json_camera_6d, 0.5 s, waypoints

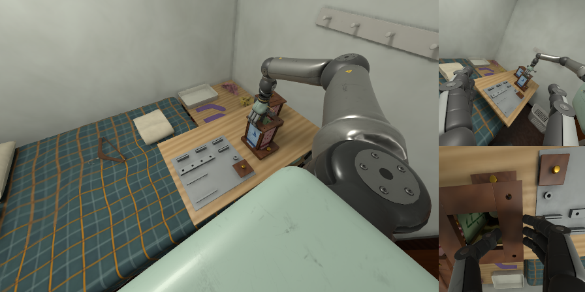R 225 -145 861, 0 61 79, -85 42 -32, 34, tips 0 -26 144, 23 26 146, 0 25 146, -23 26 146. L -443 165 231, 41 -67 62, 86 5 -51, 126, tips 0 76 145, 23 -74 147, 0 -74 147, -23 -74 147. Base. Head -35 53. Camera 843, 0 -60 -80
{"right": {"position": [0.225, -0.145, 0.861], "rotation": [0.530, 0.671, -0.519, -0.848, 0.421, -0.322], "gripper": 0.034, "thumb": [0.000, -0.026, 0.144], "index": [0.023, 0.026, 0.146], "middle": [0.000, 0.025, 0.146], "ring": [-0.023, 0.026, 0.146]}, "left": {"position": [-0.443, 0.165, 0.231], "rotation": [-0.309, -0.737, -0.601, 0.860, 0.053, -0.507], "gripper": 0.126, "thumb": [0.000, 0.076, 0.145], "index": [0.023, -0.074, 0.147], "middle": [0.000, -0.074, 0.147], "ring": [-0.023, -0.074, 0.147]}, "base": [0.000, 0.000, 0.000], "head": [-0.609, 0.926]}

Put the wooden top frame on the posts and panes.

{"right": {"position": [0.225, -0.142, 0.865], "rotation": [0.530, 0.673, -0.516, -0.848, 0.425, -0.316], "gripper": 0.019, "thumb": [0.000, -0.001, 0.134], "index": [0.023, 0.012, 0.142], "middle": [0.000, 0.010, 0.142], "ring": [-0.023, 0.012, 0.143]}, "left": {"position": [-0.444, 0.166, 0.231], "rotation": [-0.310, -0.736, -0.602, 0.860, 0.054, -0.508], "gripper": 0.126, "thumb": [0.000, 0.076, 0.145], "index": [0.023, -0.074, 0.147], "middle": [0.000, -0.074, 0.147], "ring": [-0.023, -0.074, 0.147]}, "base": [0.000, 0.000, 0.000], "head": [-0.607, 0.925]}
